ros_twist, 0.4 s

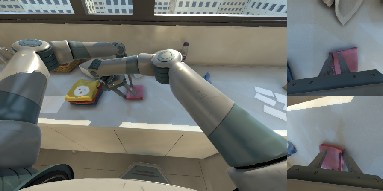R 566 151 35, 14 -49 -86, -1 87 -50, 69. L 664 173 36, -11 -18 -98, 14 -98 16, 27. Base. Head 6 48. Camera 135 11 520, 67 7 -74, 10 -99 0

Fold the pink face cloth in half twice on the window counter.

right_twist: {linear: {x: 0.000, y: 0.000, z: 0.000}, angular: {x: 0.00, y: 0.00, z: 0.00}}
right_gripper: {position: 0.069}
left_twist: {linear: {x: -0.001, y: -0.001, z: -0.016}, angular: {x: 0.00, y: 0.00, z: 0.00}}
left_gripper: {position: 0.027}
cmd_vel: {linear: {x: 0.000, y: 0.000}, angular: {z: 0.000}}
head: {pan: 0.00, tilt: 0.00}
